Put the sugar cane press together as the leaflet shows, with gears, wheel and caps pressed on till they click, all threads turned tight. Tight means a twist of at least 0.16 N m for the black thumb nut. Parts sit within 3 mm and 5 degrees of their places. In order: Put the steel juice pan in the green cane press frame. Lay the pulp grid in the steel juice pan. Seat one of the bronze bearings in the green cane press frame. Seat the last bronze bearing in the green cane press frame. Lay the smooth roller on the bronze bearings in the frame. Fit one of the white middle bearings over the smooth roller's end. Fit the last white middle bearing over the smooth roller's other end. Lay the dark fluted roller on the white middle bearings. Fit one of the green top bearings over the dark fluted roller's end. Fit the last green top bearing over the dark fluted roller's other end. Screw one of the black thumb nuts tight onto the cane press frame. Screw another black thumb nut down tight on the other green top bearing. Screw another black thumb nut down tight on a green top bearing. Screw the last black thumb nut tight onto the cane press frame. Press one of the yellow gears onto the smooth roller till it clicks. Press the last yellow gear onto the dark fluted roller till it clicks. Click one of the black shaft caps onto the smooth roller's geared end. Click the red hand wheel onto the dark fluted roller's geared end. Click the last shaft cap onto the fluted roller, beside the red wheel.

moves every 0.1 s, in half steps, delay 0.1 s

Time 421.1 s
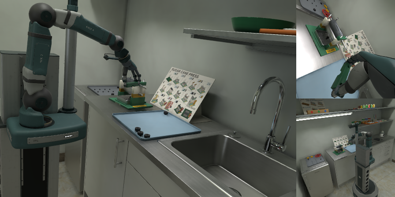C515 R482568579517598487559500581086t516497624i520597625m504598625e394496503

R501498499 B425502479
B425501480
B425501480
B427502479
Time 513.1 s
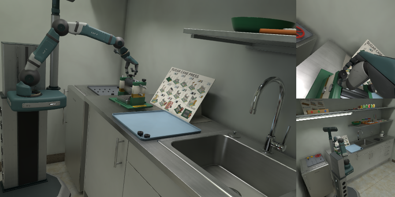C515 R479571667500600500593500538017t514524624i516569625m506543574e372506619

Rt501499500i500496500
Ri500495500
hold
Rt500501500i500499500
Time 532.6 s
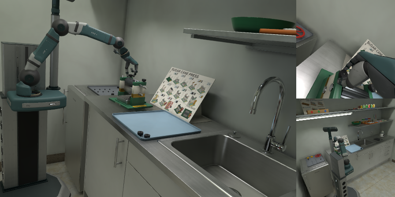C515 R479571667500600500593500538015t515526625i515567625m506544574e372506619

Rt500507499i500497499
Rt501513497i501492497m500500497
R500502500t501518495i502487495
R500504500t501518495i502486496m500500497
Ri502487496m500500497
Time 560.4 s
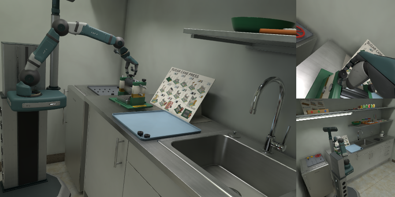C515 R479571667500600500592500538017t514524625i516567625m507545566e372506619

Rt485506500i515494500m500500502
Rt487508500i512492500m500500502
Rt496510500i504491499
Rt507513499i496488497
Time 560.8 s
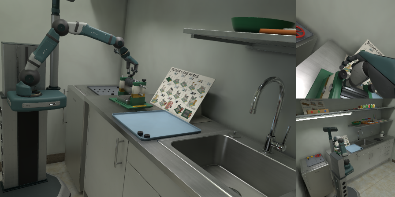C515 R479571667500600500592500538010t497529625i532562625m507545569e373506619

Rt513516498i491484495m500500501
Rt514509499i492488496
hold
Rt514508499m500500501
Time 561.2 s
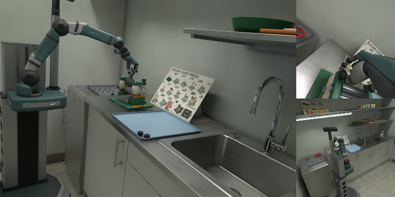C515 R479571667500600500592500538002t500535624i528559625m507545570e372506619

Rt515509498i494488495
Rt516510497i493488494
Rt517511497i493488494
Rt518511497i494488495
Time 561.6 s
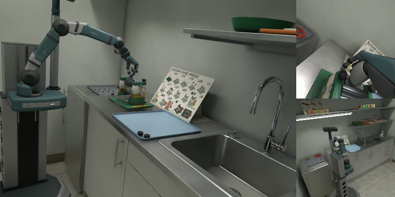C515 R479571667500600500592500538003t501534623i524560625m507545571e373506619

Rt518512497i495488495
Rt519512497
Rt515494502i495504501
Rt515491502i497507501
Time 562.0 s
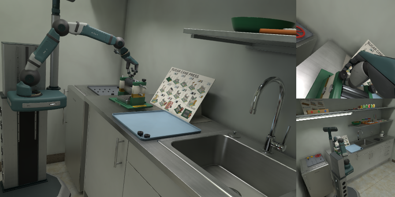C515 R479571668500600500592500539005t501533622i517561625m507545571e373507620

Rt515490502i498508500
Rt505495501i502505500
Rt492499500i508501500
Rt484505500i514496500
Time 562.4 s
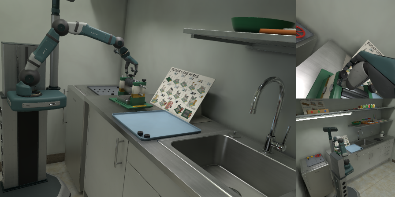C515 R479571668500600500592500538019t514522625i516569625m507545571e372506620

Rt484509500i515492500
Rt491510500i509491499
Rt502512499i499488498
Rt511515499i492485496
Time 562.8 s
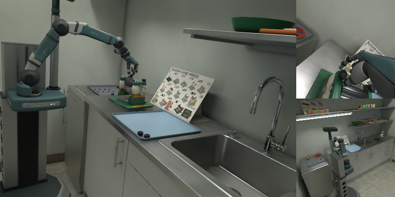C515 R479571667500600500592500538007t497531625i532561625m507545571e372506619

Rt513515498i491485495
Rt514508500i493489496
Rt514508499
Rt515508498i493489495
Rt516510497
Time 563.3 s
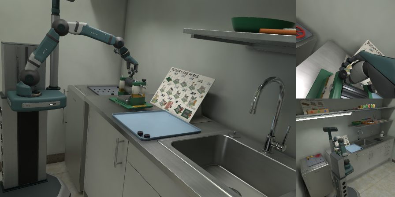C515 R479571667500600500592500538002t500534624i528558625m507545571e372506619

Rt517510497i493488494
Rt517511497i494488495
Rt517511497i494488495
Rt518512497
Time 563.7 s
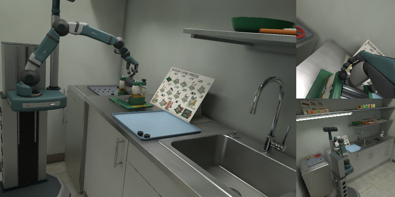C515 R479571667500600500592500538004t501534623i522560625m507545571e373506620

hold
Rt514507499i499492497
Rt514497501i498502499
Rt514490502i498509500
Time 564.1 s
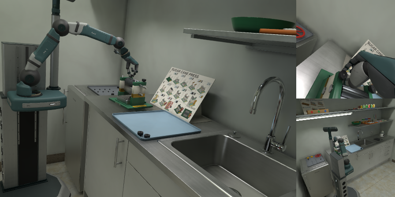C515 R479571668500600500592500539005t501533622i517561625m507545571e373507620

Rt514490502
Ri499505501
Rt502498500
hold
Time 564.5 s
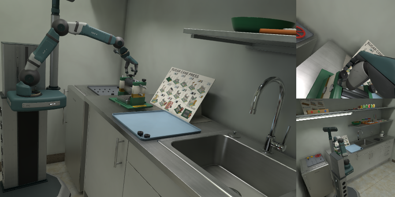C515 R479571668500600500592500538019t514523624i515569625m507545571e372506620

hold
Ri500501500m500500502
Rm499499504
hold
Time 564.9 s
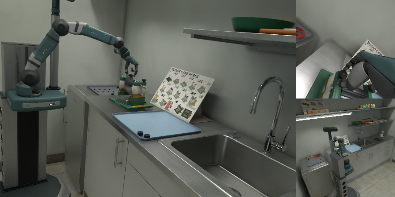C515 R479571667500600500592500538020t515522624i515570625m507544572e372506619

Rt500499500i500502500m499500501
Rm500500501
R500502500
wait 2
Rm500500499
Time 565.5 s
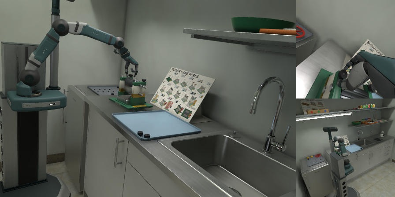C515 R479571667500600500592500538021t515522624i515573625m506544575e373506619

R500502500
hold
hold
R498502500t501499500
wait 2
R500500500
Rt501499501
hold
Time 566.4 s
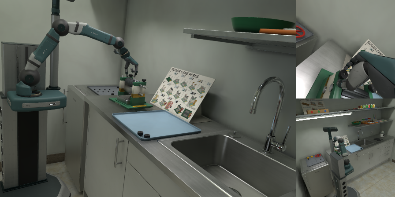C515 R479572667500600500592500538022t515521624i515573625m506544574e373506619

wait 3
Rt500506500i500495500
hold
Ri500495500
Rt500506500i500495500
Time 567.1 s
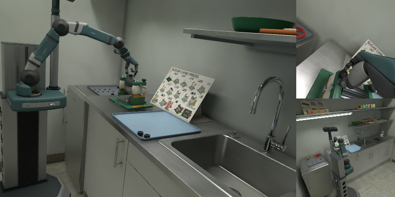C515 R479572667500600500592500538016t515525625i515569625m506543574e373506620

Rt500506500i500495500
Rt500501499i500495500
Rt500505498i500496499
Rt501511497i501491497m500500498
Rt501518495i502486495m500500497
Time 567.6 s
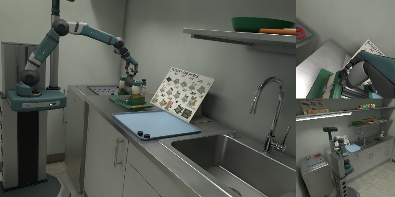C515 R479572667500600500592500538013t515526625i515565626m506544574e373506620

R500502498t502518495i503485495m500500497
Rm500500497
Ri502486496m500500497
R502502500m500500497
R502504500m500500497
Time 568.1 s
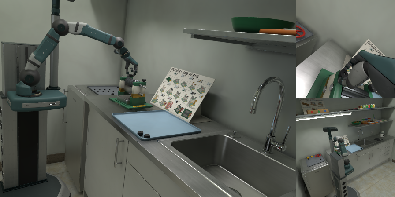C515 R479572667500600500592500538011t515528624i516565625m506544570e373506619

hold
Rm500500497
hold
Rm500500497
R500502500
hold
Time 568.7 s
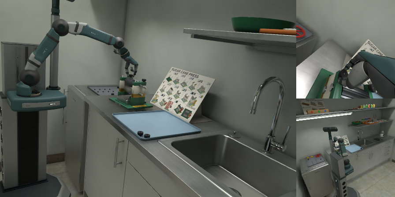C515 R479572667500600500592500538011t515528624i516565625m506544564e373507620

Rm500501499
R502504498
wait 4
R500486500t501508498i501492498
R500474500t501500500i500499500
R502468500t500498500i500502500
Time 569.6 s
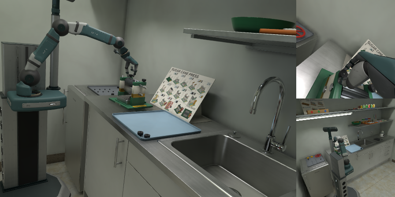C515 R479571667499600500592501538013t514527624i516565625m506545563e373506619

R500470500t500497500i500505500
R500486500t500492500i500510500m500499503
Rm500500506
Rt501495500m500500506
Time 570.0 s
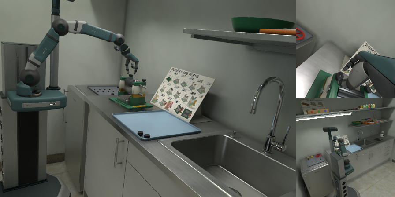C515 R479566667500600500592500538021t514522624i516572625m506544564e372506619

Rm500500506
Rm500499505
Rm500499505
hold
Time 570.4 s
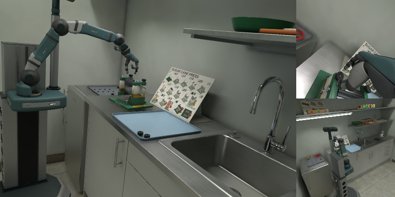C515 R479566667500600500592500538025t515519624i516575625m506544572e372506619

R500510498
R500522498
R500524500
R500518500
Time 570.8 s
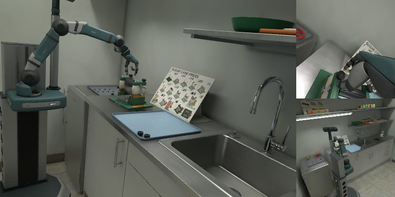C515 R479569667500600500592500538025t515519624i516575625m506543574e372506619

hold
R500504498
R500500500
hold
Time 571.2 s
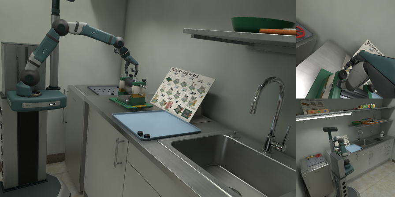C515 R479571667500600500592500538025t515519624i516575625m506543574e373506619

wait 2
Rt500505500i499495500
hold
Rt500505500i500495500
Rt500504500i500494500
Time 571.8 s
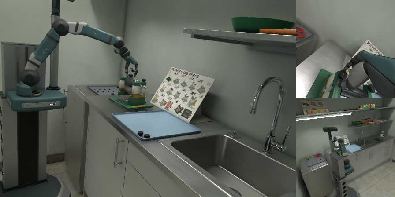C515 R479571667500600500592500538019t515523624i515571625m506543574e373506619

Rt500504500i500494500
Rt500504500i500495500
Rt500499500i500494500
Rt500501500i500498500
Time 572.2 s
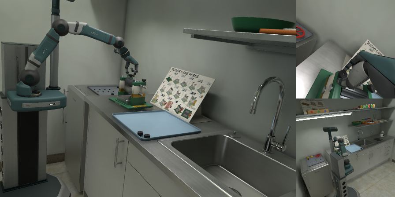C515 R479571667500600500592500538014t515525625i515566626m506543574e373506619

Rt500506498i501494498m500500499
Rt501512497i502490496m500500497
Rt501516496i502486495
Rm500500497
Rm500500497
Rt502514496i502486496m500500497
Rt502515496m500500497
Rm500500497
